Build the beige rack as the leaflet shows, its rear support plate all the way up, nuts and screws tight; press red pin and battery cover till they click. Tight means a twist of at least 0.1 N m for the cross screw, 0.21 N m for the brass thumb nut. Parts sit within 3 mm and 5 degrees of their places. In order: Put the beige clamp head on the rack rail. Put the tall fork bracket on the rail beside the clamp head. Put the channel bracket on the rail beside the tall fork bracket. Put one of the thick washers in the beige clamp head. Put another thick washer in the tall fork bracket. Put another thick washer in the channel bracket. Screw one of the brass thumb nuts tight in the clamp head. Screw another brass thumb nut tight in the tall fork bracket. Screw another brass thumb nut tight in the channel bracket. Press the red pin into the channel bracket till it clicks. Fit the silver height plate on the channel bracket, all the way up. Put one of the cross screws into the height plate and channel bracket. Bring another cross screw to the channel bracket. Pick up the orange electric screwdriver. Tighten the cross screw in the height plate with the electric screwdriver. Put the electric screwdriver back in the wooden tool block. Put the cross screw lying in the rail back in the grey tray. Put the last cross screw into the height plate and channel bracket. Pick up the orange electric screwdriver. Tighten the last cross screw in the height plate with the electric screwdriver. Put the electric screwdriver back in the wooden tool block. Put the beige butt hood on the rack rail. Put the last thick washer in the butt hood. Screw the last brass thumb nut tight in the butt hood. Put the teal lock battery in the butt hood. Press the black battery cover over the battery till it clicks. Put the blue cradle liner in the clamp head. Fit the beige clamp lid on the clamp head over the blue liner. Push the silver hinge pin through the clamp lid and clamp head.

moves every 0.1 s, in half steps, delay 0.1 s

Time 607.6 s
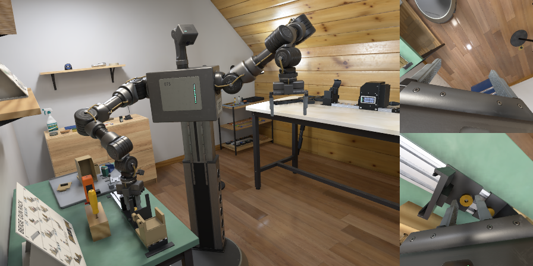C515 R413657524500600500598500479039e368559554 L582564518500600500597500475110e611483571

R496406502500490500500e482434496
R491400506497470501500e477426500
R487414511496448502500e473432507
R482440515496432502500e472444511
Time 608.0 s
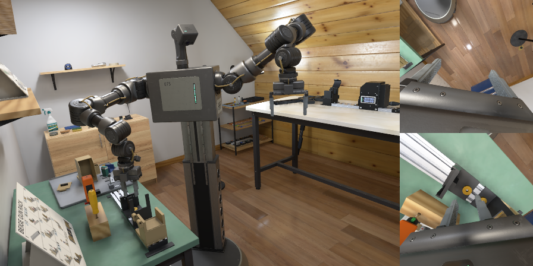C515 R412638525500600498600500491039e364548553 L582564518500600500597500475110e611483571

R479468515495424504500e481446507
R476484516494420506500e483452508 Le499504502
R479494515494418506500e483466508
R479498515494420506500e477484514
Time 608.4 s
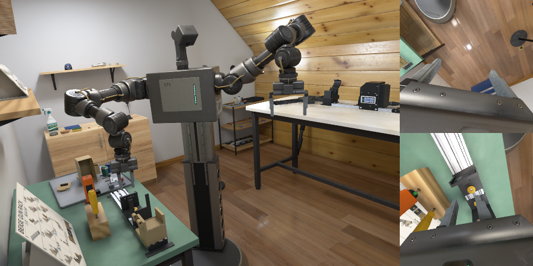C515 R408632528499600495594503534039e360537555 L582564518500600500597500475110e611483572

R479502515494422506500e480490514
R479502515495422509500e476502516
R479502515494420510500e477502514
R478502517494420510500
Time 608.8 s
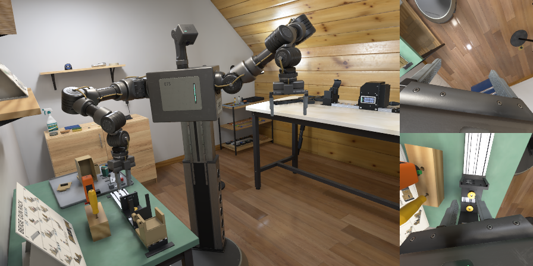C515 R404632531498599489558510581039e356535558 L582564518500600500597500475110e611483571

R479502515495420511500
R479502515494422513500
R479502515494422513500
R479502515494422513500
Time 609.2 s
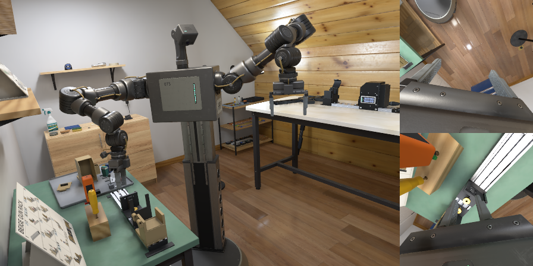C515 R400632533497599485515515598039e352535561 L582564518500600500597500475110e611483571

R479502515495422516500e483490516
R479502515495422516500
R481502516496420518500
R478504517496422518500
